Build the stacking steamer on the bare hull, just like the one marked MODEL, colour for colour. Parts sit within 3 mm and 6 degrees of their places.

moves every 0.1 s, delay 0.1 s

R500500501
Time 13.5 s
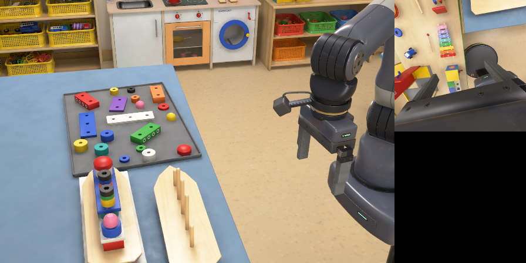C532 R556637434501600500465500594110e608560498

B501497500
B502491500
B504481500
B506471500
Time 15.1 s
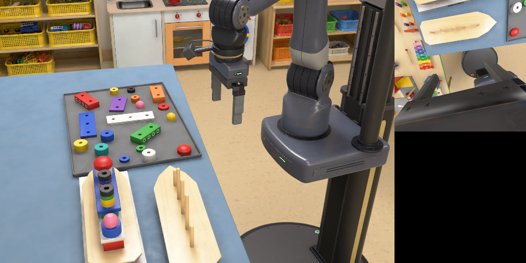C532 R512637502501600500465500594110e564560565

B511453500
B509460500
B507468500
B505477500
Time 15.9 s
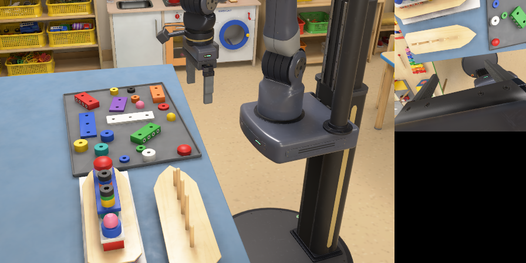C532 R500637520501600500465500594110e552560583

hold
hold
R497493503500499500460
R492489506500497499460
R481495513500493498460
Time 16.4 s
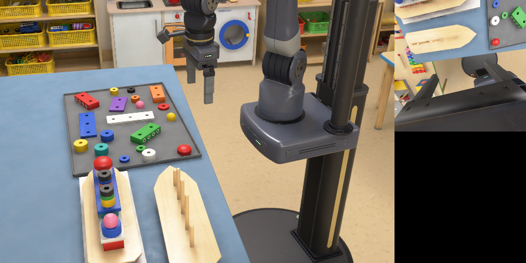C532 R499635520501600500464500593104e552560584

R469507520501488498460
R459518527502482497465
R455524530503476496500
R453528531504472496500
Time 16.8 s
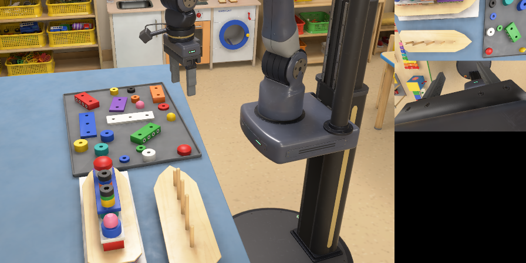C532 R485639529505600503445500583068e543562581

R455529530505470496500
R458527528506469496500
R459526527506469497500
R461525525506469498500
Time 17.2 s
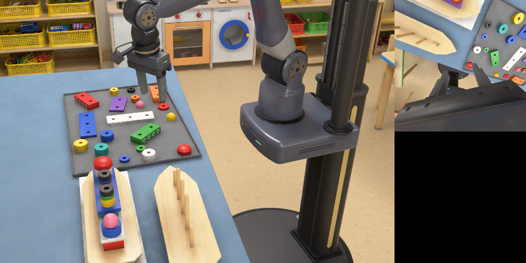C532 R465651542508599513414501550056e527569576

R462524525507469499500
R462524525507469500500
R463524525507469500500
R463523524507469501500
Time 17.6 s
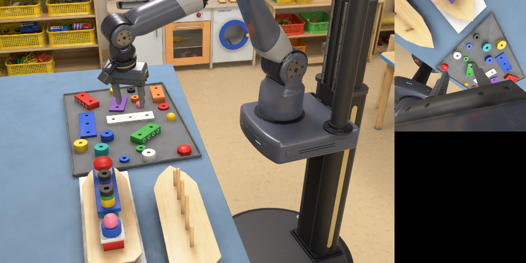C532 R448663552502597525400500506056e516576574

R462524524507469502500
R460525526507468503500
R459525526507469503500
R457528528507469504500
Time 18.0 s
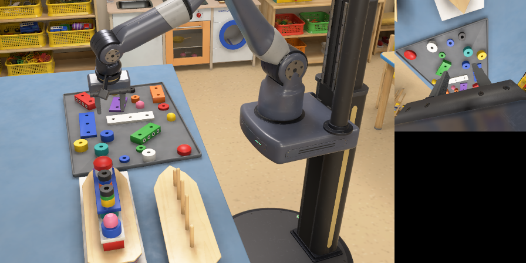C532 R431674563487594532408500461056e507582574

R456531528506469505500
R458532527504472505500
R461534525503476505500
R469533520503481504500
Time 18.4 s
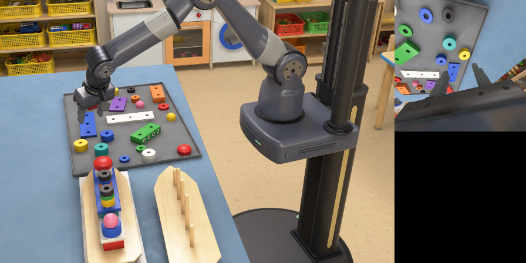C532 R412688575468590529433500426056e498590579

R478530513502487503500
R488522507501493502500
R495516503
R498507501
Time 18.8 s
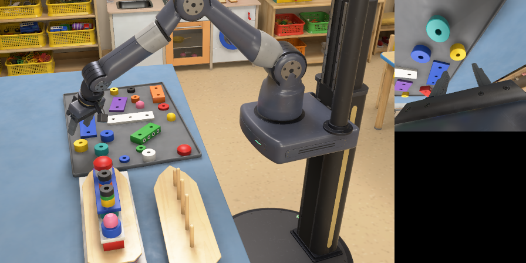C532 R404700580461589526446501416056e492597581

hold
R501499500
hold
hold
hold
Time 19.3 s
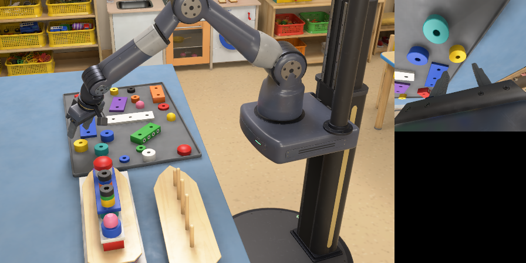C532 R404701580461588526446501416056e491597581

R501499501
hold
R501498501
hold
R501499500
hold
R502504500
R503511499499500501500
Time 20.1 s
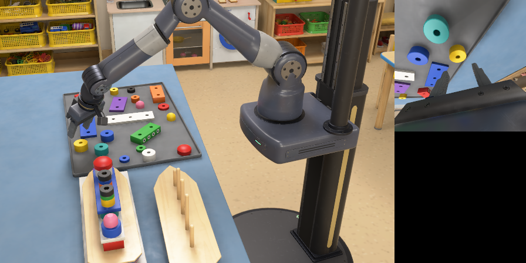C532 R404702580461588526446501416056e491597580

R503518498
R502522499
R501520500
R501515500
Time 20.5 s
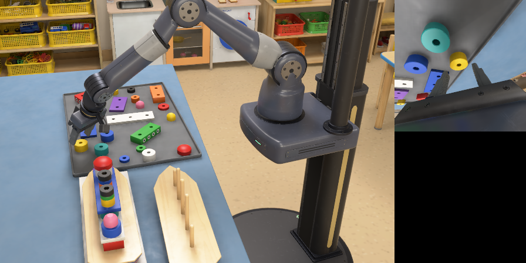C532 R404709579460588525446500416056e489602580

R501508500
hold
hold
hold
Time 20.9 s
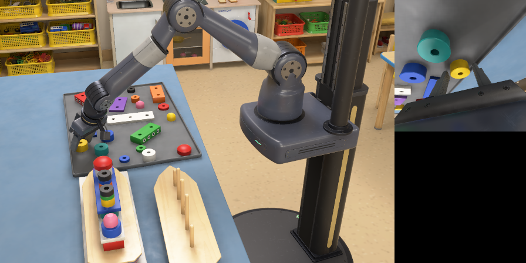C532 R404713579460588525446500416056e488603579

R500499501500500500477
hold
hold
R501499500
hold
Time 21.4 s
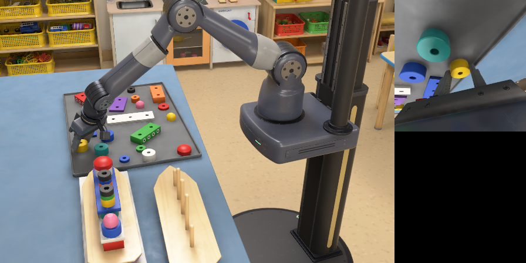C532 R404713579460588525446500416042e488603579

hold
R501494501
R501485501
R502474500
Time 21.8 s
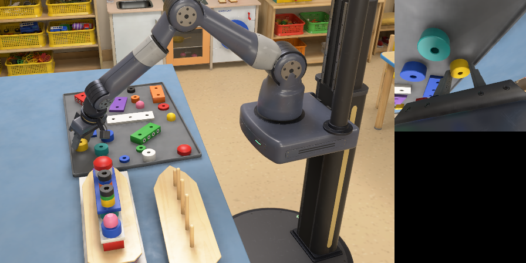C532 R404710579460588525446499416042e489601580

R503464499500499500500
R505459496500498500500
R509459491500497499500
R514460485500495500500
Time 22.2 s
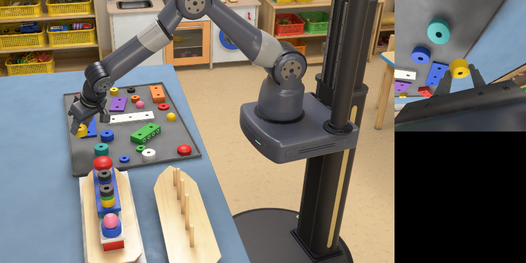C532 R406694577460588524448500415042e496591580

R519462480500494500500
R525464475500494500500
R529466469500493500500
R534468464500491500500
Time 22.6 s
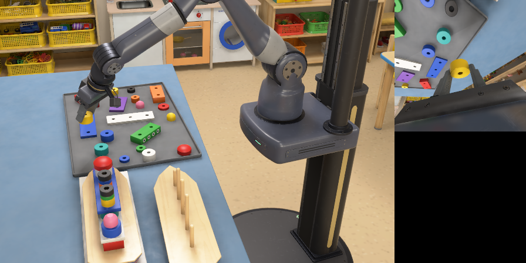C532 R416678566457588520457500410042e508580578

R538469460500489499500
R541472458500489499500
R542475456500488500500
R542478455500488500500
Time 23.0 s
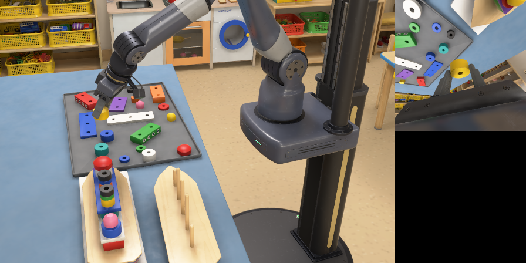C532 R434666548455588513473500404042e524570576

R543480454500488500500
R544482454499488499500
R544483453499488499500
R544485453500488500500
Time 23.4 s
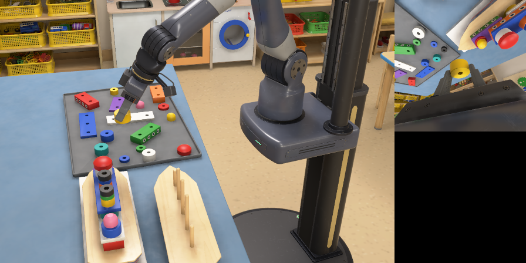C532 R453658528453588504490500400042e536565574

R544488452500488500500
R543491453499489499500
R543494454499489499500
R539499458500491500500
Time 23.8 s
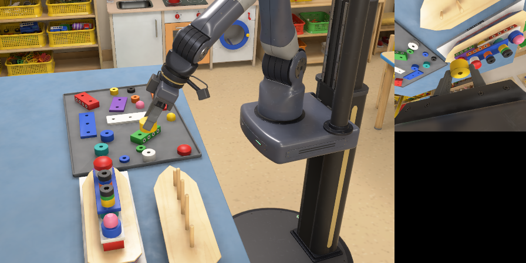C532 R472654508453588497507500400042e544564571

R535504462500493500500
R529511468499494500500
R526517473499494499500
R520523479500495499500
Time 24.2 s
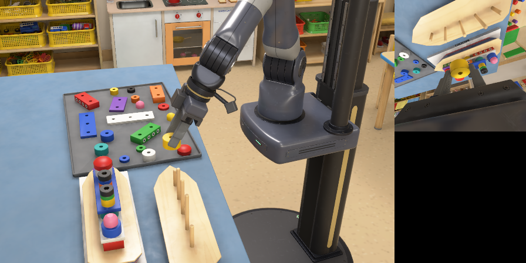C532 R486660491454588491518500402042e547566564

R514528485500497500500
R509527492499498500500
R504521497
R501513500
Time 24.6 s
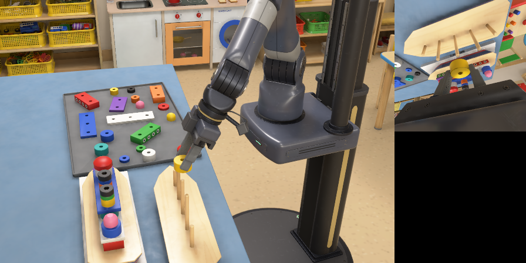C532 R490670488454588490520500402042e546569557

hold
hold
R500499501
hold
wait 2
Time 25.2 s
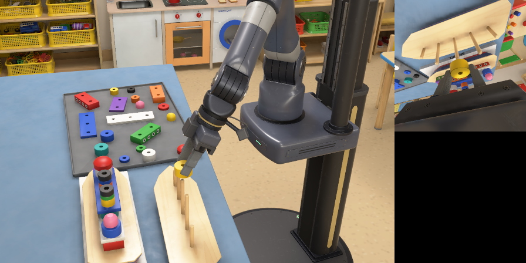C532 R490671488454588490520500402042e545570557

R500499502
hold
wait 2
R499501501
R498503501
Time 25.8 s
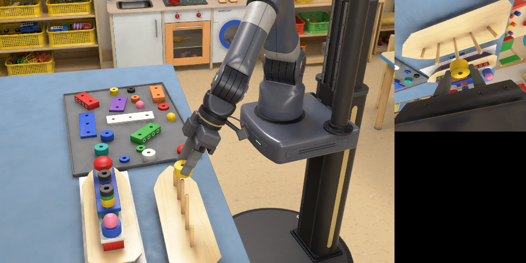C532 R489671488454588490520500402042e545570557

R498505501
R499506502
R500506502
R500506501
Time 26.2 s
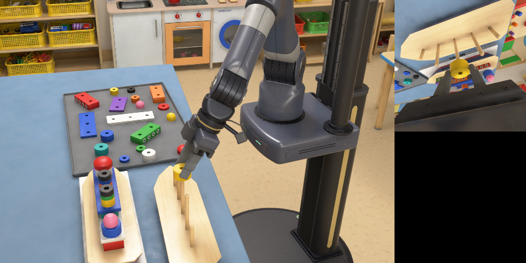C532 R489674488454588490521500402042e544571555

R500507501
R500508501
R500512501
R500516501
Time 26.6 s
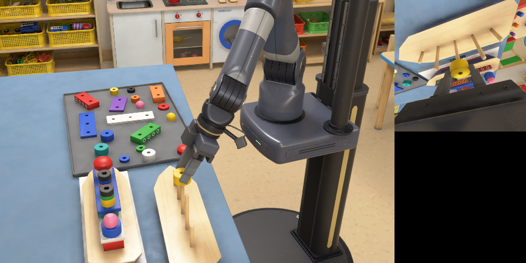C532 R489679488454588490520500402042e543572553

R500523501
R500528501
R500531501
R501530501
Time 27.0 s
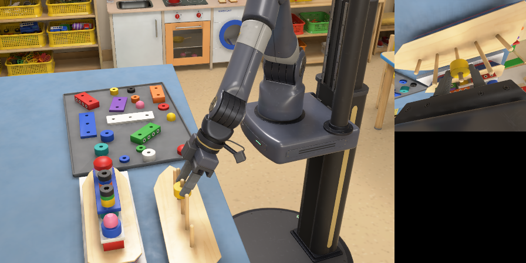C532 R489692488454588490520500402042e541577547

R501529501
R500526502
R500519502
R500511501
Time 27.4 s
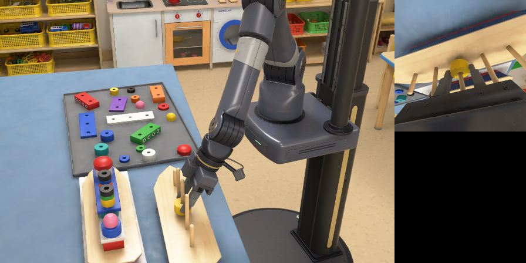C532 R489701488454588490520500402042e538583541

hold
R501500501
hold
hold
R500499501
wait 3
R500499501500500500510
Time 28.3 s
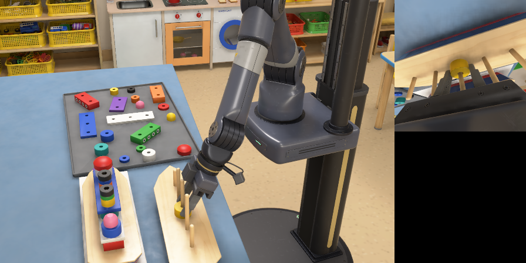C532 R489702488454588490520500402042e538583541

R500499501500500500509
hold
hold
R500496501
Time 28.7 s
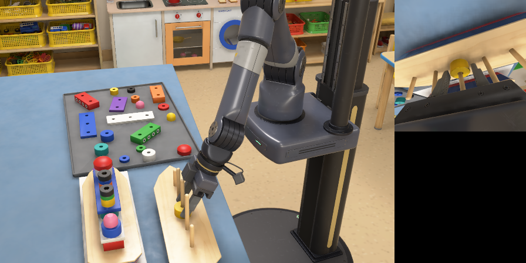C532 R489702488454588490520500402051e538583541

R501487501
R501475501
R500461501
R499453503
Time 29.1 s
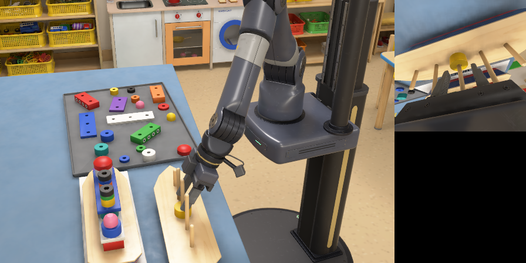C532 R489692488454588490521500402051e540578546

R497453507500502500500
R493459514500503500500
R487469524500504500500
R481480535500505500500
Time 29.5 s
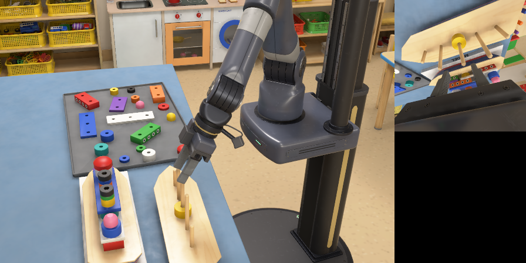C532 R485674496454588492516499401051e543570557

R475491546501506500500
R471500552501507500500
R468504557500508501500
R468506557500509501509
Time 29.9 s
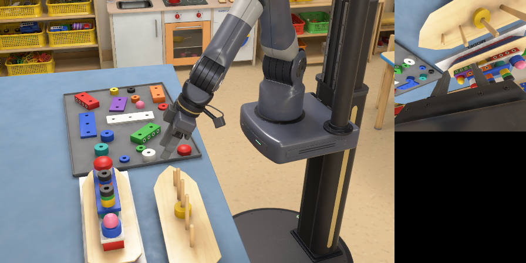C532 R473674515453588497507500400051e540566568

R468507557500509500500
R468507558500510500500
R469507558500511500500
R469507557501511501500
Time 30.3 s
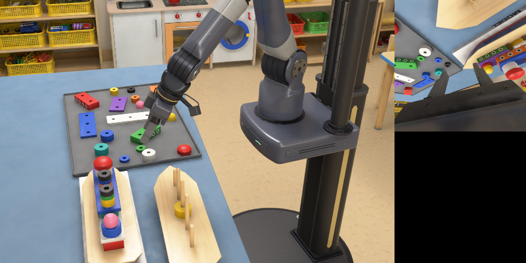C532 R459677540454589503492499400060e534566575

R468507557501511501500
R468507558500512500500
R468506558500512500500
R468506557501512500500
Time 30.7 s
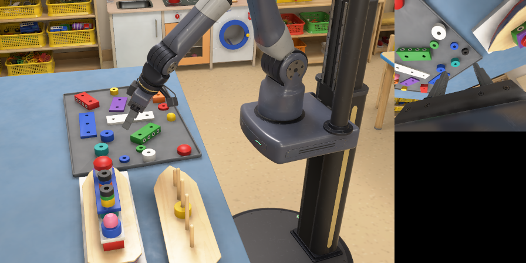C532 R445680565455589511475499403060e526568582

R468507557501512501500
R468507558500512501500
R468506557500512500500
R468506557501512500500
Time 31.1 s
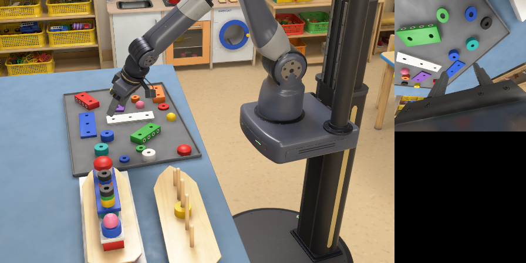C532 R431683589458589519458500409060e515572589

R468507556501511501500
R469507557500511501500
R469507557500511500500
R468506557500510500500
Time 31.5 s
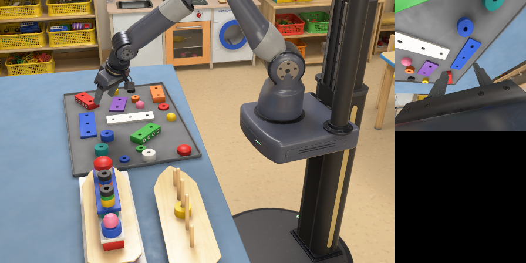C532 R417687614462589526443500418060e504580598

R468506556501510500500
R469507556501510501500
R469508556500509501500
R469509556500508500500
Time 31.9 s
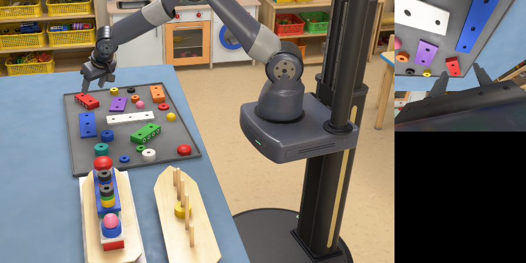C532 R403690638466589531432500427060e493593609

R470512554501507500500
R474516548501506501500
R479519539501504501500
R485520527500503501500
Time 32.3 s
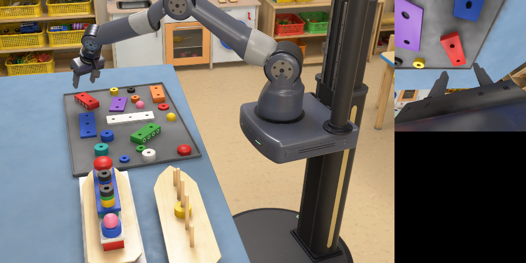C532 R390699661469589535425500433060e484611619

R491517513
R497512506
R499505501
hold
